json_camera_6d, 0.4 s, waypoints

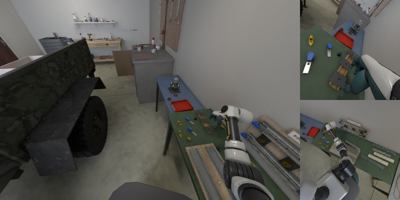R 469 169 745, 0 77 64, -10 -64 76, 37, tips 15 11 125, 15 83 126, 6 44 74, -10 40 66, -22 39 59. Base. Camera 698, 0 -77 -64
{"arm": {"position": [0.469, 0.169, 0.745], "rotation": [-0.995, 0.066, -0.073, -0.098, -0.637, 0.764], "gripper": 0.037, "thumb": [0.015, 0.011, 0.125], "index": [0.015, 0.083, 0.126], "middle": [0.006, 0.044, 0.074], "ring": [-0.010, 0.040, 0.066], "little": [-0.022, 0.039, 0.059]}, "base": [0.000, 0.000, 0.000]}

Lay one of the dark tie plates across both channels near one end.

{"arm": {"position": [0.468, 0.227, 0.787], "rotation": [-0.997, 0.054, -0.060, -0.081, -0.638, 0.766], "gripper": 0.037, "thumb": [0.015, 0.011, 0.125], "index": [0.015, 0.083, 0.126], "middle": [0.006, 0.044, 0.074], "ring": [-0.010, 0.041, 0.066], "little": [-0.021, 0.039, 0.059]}, "base": [0.000, 0.000, 0.000]}
